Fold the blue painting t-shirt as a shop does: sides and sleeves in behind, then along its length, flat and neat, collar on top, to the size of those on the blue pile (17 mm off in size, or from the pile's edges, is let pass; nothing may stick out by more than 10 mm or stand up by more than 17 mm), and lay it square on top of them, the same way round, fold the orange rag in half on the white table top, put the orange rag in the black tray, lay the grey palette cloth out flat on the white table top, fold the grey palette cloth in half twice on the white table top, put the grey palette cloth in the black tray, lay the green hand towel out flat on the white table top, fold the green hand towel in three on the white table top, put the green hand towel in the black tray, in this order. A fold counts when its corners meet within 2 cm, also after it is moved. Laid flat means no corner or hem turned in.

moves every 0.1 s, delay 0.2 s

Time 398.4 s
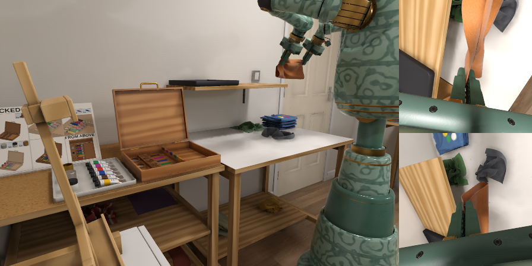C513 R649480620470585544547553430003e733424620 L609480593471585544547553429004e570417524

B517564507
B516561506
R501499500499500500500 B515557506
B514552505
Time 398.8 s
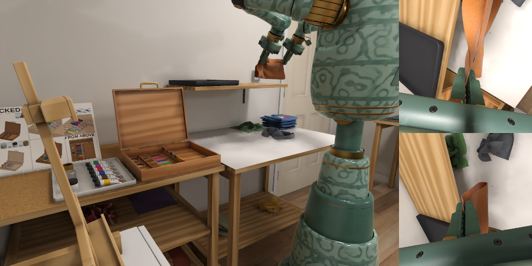C513 R618480610470585544548553431003e702424612 L579480582470585544548553430004e541417513

R502499500500500500500 B513546505
B511540504
B509534504
B507526503
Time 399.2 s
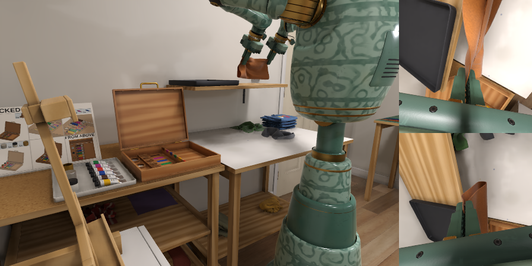C513 R594479602469585543549553431003e679424605 L555480573470585543549553431004e519417504

B506520502
B504513501
hold
hold
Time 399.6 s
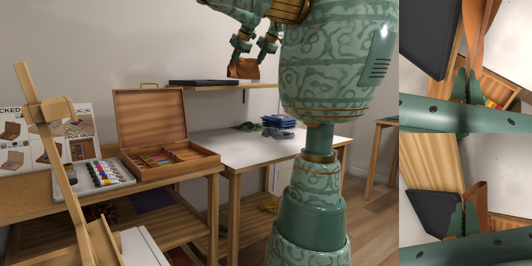C513 R581479597469585543550553431003e665424601 L542480569469585543550553432004e507417499

hold
hold
hold
hold
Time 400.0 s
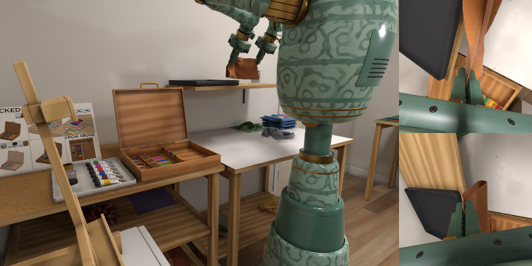C513 R580479597469585543550553431003e664424601 L542480569469585543550553432004e505417498

hold
R501500500
hold
hold
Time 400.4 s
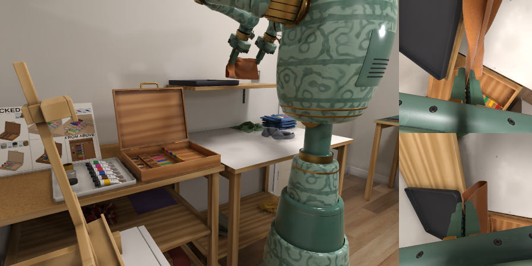C513 R580479597469585543550553431003e664424601 L541480568469585543550553432004e505417498

hold
R489497503501501501500 L488497505501501501500
R478494508502502501500 L476494510502502501500
R471492510503502501500 L469493512502502501500
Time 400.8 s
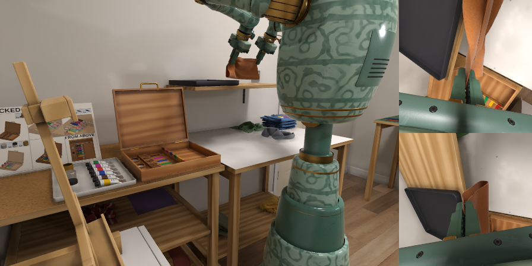C513 R580480597469585543550553431003e664424601 L541480568469585543550553432004e505417498

R470492509503502502500 L468493511503502502500
R473492509503502502500 L470492512503502502500
R474492509503502502500 L472492512503502502500
R474492509503502502500 L472492512503502502500
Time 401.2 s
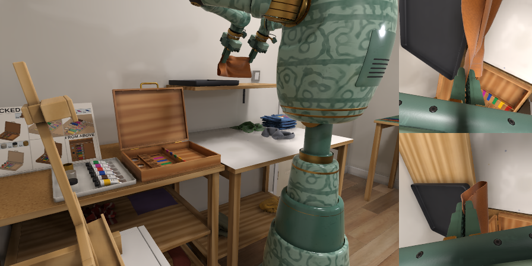C513 R569477601469583546547556432003e654423600 L529477573469583546547556432004e501421493

R473492509502502502500 L470492512
R472492510502501502500 L470492512502501501500
R473493511503501502500 L471493513503502502500
R477497519503501502500 L475497521503502502500
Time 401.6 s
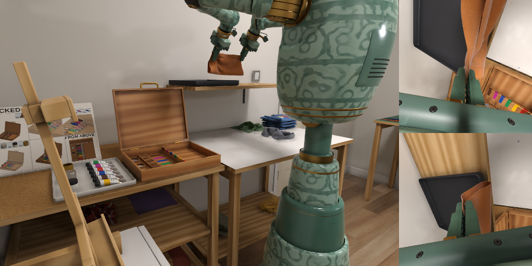C513 R557474605468581550544559432003e644423598 L517474579468581550544559432004e498424489

R479500529503501503500 L479501529503501502500
R481503535503500503500 L480503534504500502500
R481503535504500502500 L481503535504500502500
R481503534504500502500 L481502533504500503500
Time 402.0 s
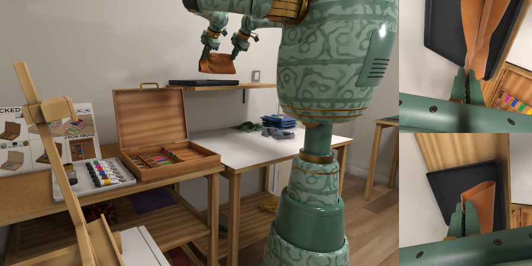C513 R546473613467578553541562434003e636426595 L505473587467578553541562433004e498427491

R480502533504500502500 L480502532
R480502533504500502500 L480503533503500502500
R480503534504500502500 L481503534504500502500
R480503534503499503500 L481503534504500502500
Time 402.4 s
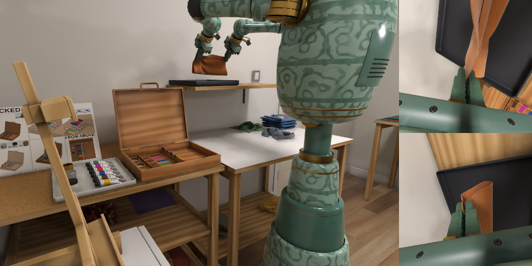C513 R538474627465575556540566436003e629431593 L496474602465575556539566436004e503432500

R482503532503499503500 L482502531504500502500
R490506520 L489505520
R496508508 L497508508
R499510502 L500509502
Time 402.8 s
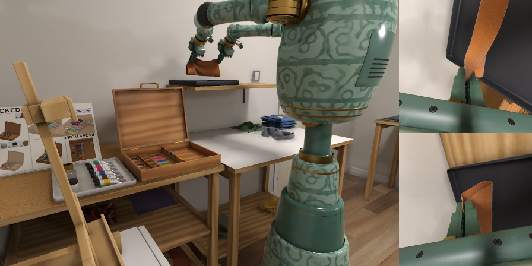C513 R529476642463572559538570439003e618437587 L487476616464572559538570439004e512437511

R500510501501501500500 L501510501
R500511501 L500512501
R500511501500500500500 L500511501e502502502
R502510497 L502510497
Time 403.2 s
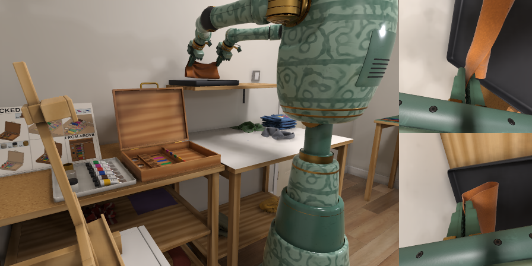C513 R527480644462571560537571440003e616440584 L486480618463571560538571440004e514440513

R505508493499500499500 L505508492499500500500
R506508491 L506509490498500499500
R506508491498500499500 L505508491
R505509491 L505508492499500499500
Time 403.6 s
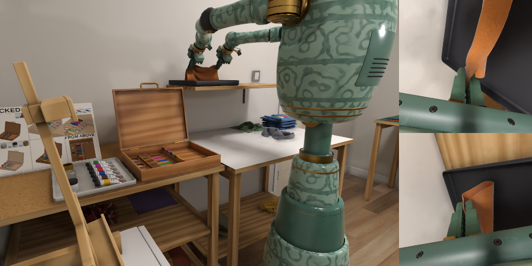C513 R528485643463571560538570440003e617442585 L487485617463571560537570440004e513441512

R506509492498500499500e508498505 L506509491498500499500
R506509490 L506509489
R507509488498500499500 L507509488498500499500
R508510488498500498500 L508510488498500499500
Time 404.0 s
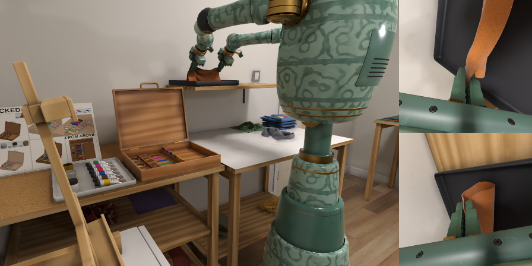C513 R530489639464573558538568438003e620442588 L489489614464573558539568438004e511442510

R508510488498500498500 L508511488498500498500
R507510488498500499500 L507511488498500498500
R507510488498500499500 L507509488498500499500
R507509489498500499500 L507508489498500499500
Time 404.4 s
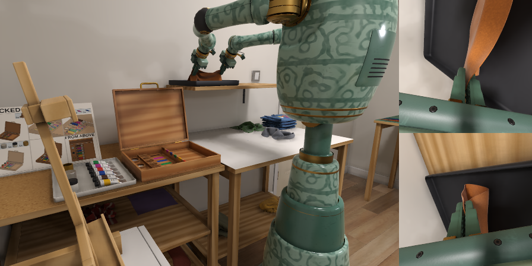C513 R533493635465575556540566436003e623442590 L492493609465575556540566436004e507443506

R506508490498500499500 L506507490498500499500
R506507490498500499500 L506507490
R506507491498500499500 L506508490499500499500
R506507491 L506508491498500499500
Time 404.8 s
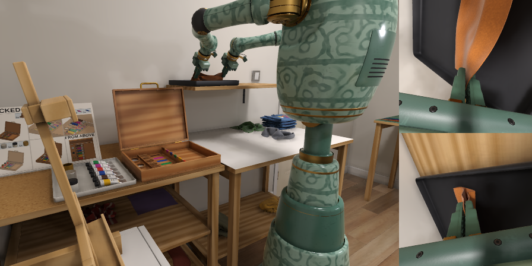C513 R536497630466577554541564435003e626444592 L495497604466577554541564435004e505444504

R506507491499500499500 L506507491498500499500
R505506492 L505505492
R504504493 L505504492e497497497
R504503493 L504503492
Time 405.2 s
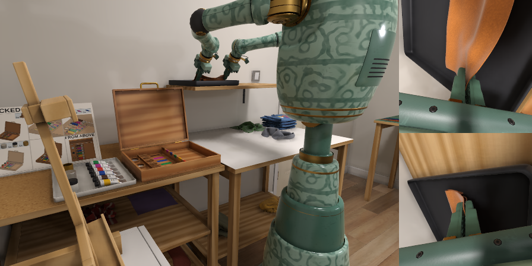C513 R538500626467578553542562433003e628444593 L497500601467579552542562433004e504445502

R505503493 L504503493
R505503493 L504503493
R504503493 L504503494
L503501496
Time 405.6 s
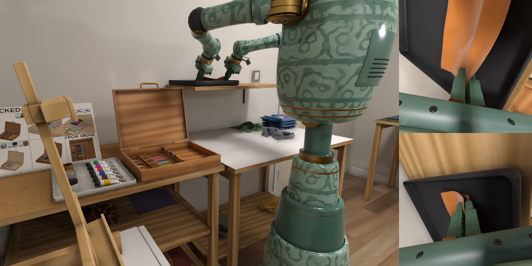C513 R540502623467579552542562433003e630445594 L499502598468579552542562433004e502444500

R501500498
hold
hold
hold
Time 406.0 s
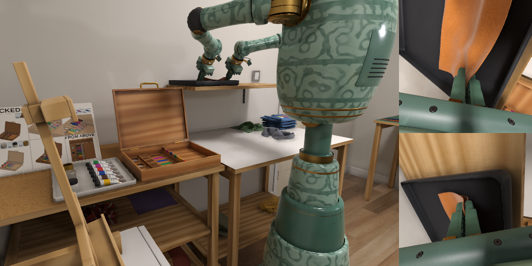C513 R541503622468579552542562433003e630445594 L500503596468579552542562433004e502444499

hold
hold
L501499499
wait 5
R501498498499500500523 L501497498499500500522
R502496496498500499500 L502496496498500499500
R503495495498500499500 L503495495498500499500
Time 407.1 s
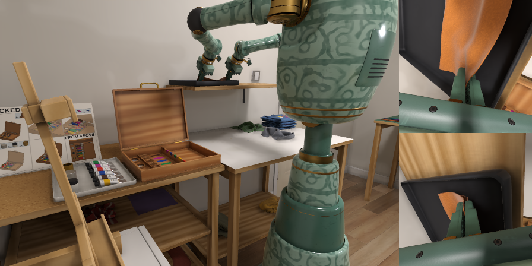C513 R541503622468579552542562433003e630445594 L500503596468579552542561433008e501444498

R503495496498500499500 L503496496498500499500
R502497498 L502497498
hold
hold
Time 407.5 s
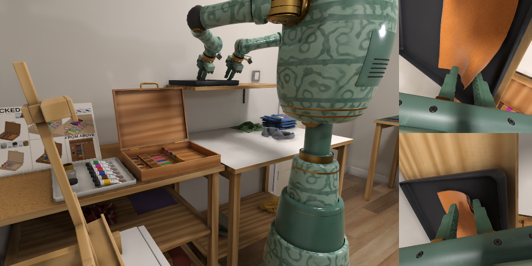C513 R542501620469581550543559431026e631444594 L501501594469581550543559431026e501443498

hold
R503497495498500499500 L503497495499500499500
R505495491497500498500 L505495491497500498500
R506493490496500497500 L506494490496500497500
R505494491496500497500 L506494491495500497500
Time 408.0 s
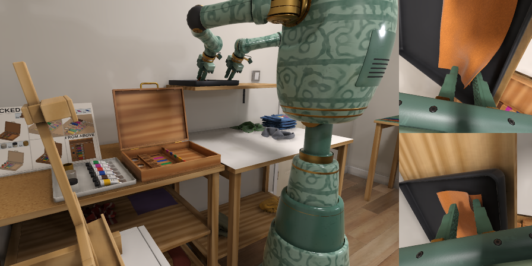C513 R543501619469582549543558431026e631444595 L502501594469581549543558431026e501442498

R503492494494500496500 L503492495494500496500
R502490498492500495500 L501490498492500495500
R501489499490500495500 L500489499490500495500
R501489499490500494500 L501489499490500495500
